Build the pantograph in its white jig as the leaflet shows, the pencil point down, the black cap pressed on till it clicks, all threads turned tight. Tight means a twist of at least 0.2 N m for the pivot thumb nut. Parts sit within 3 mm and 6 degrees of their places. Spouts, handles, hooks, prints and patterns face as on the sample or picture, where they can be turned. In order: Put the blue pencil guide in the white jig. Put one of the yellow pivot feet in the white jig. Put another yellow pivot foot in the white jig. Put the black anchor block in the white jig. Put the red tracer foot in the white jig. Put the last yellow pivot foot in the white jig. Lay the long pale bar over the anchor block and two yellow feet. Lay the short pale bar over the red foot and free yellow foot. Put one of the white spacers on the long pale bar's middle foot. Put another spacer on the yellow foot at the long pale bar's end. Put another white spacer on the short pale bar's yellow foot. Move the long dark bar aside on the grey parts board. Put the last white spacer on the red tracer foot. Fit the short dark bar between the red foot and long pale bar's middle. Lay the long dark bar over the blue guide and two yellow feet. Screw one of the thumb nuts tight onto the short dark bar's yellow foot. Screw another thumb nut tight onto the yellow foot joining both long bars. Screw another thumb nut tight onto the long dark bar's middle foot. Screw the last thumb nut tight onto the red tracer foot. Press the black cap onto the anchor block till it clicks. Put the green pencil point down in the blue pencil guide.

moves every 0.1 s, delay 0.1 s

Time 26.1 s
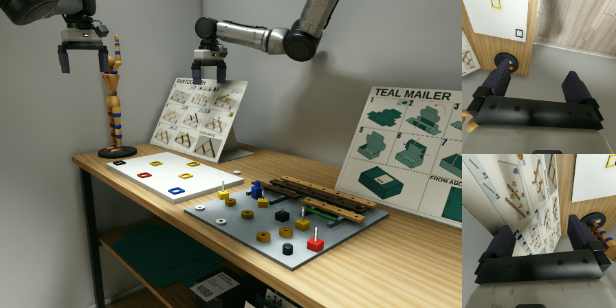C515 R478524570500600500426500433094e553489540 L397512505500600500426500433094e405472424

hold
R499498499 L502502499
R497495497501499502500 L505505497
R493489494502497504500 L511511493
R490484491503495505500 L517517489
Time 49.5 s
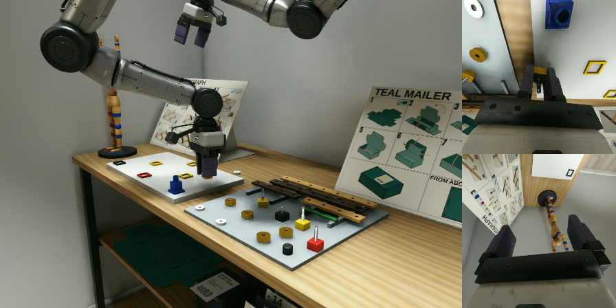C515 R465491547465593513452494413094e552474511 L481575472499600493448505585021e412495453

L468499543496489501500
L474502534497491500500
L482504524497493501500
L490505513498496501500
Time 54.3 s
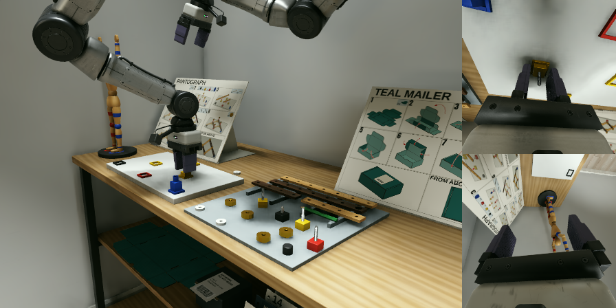C515 R465491547465593513452494413094e552474511 L466577490501600500433501575031e406488456

L510476488
L519481478
L527487469500501501500
L536494459e514517492
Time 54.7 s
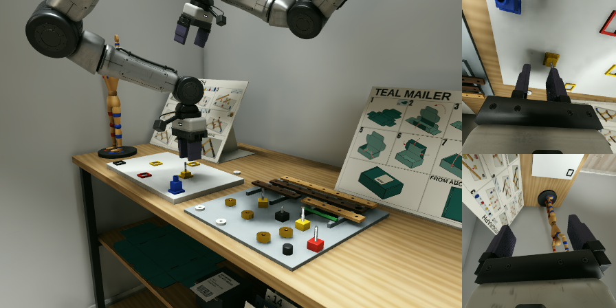C515 R464491547465593513452494413094e552474511 L472568484501600500433501575031e404486454

L541500453500502500500e520522490
L543502450
L543502449500501500500
L543503449500502500500
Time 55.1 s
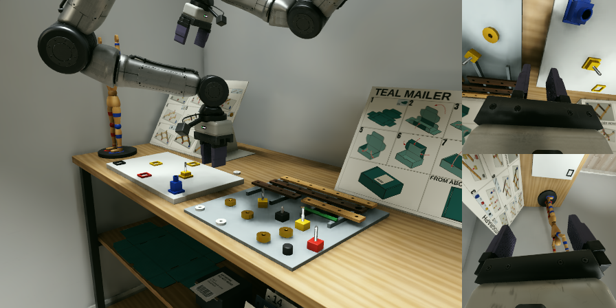C515 R465491547465593513452494413094e552474511 L490568464500600500435500576031e412495450

L544503449
L544502450500501500500e537526479
L543502449500502500500
L543502450
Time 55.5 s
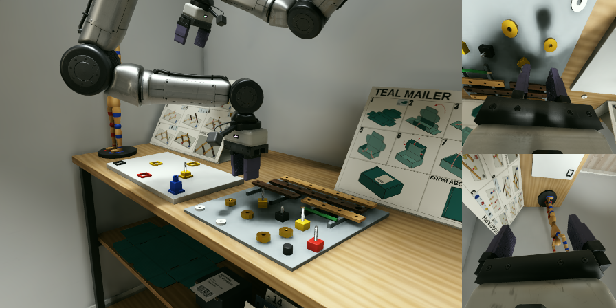C515 R465491547465593513452494413094e552474511 L510569443500600500437500578031e427507441

L542503450499501500500
L539504454499501500500
L535506460500502500500e536510480
L526507469
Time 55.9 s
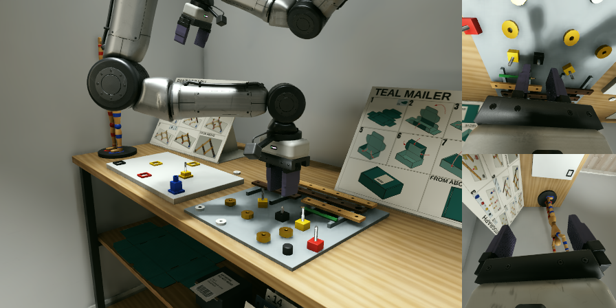C515 R465491547465593513452494413094e552474511 L528570423500600500439500579031e445515429

L519507479
L510506488
L504505495
L500504499
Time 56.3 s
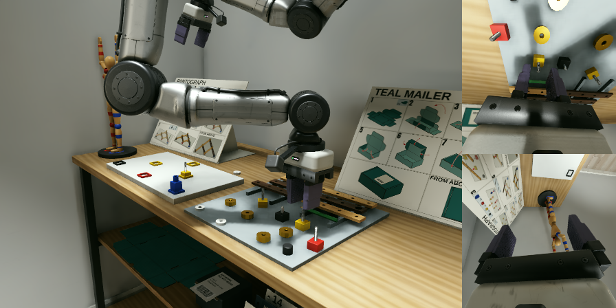C515 R465491547465593513452494413094e552474511 L536573415500600500439500579031e455517424

hold
L500500500
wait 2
L500503500500499500500
L500507500500498500500
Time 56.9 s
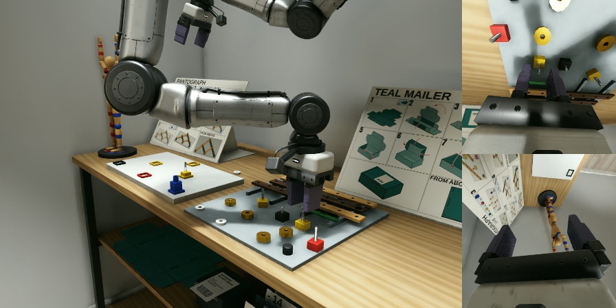C515 R465491547465593513452494413094e552474511 L536574415500600500439500579031e455517424

L500513500500497500500
L500517500500497500500
L500518500500498500500
L500515500
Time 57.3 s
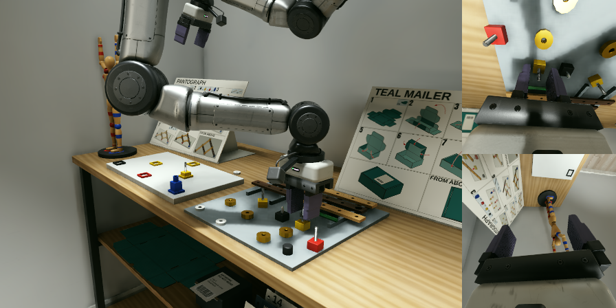C515 R465491547465593513452494413094e552474511 L536579415500600500436500577031e456517423

L500510500500499500500
L500505500
hold
hold
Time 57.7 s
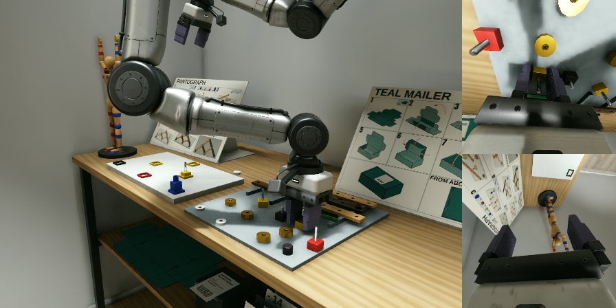C515 R465491547465593513452494413094e552474511 L536584415500600500435500576031e457517423

L501500500500500500469
hold
hold
hold
hold
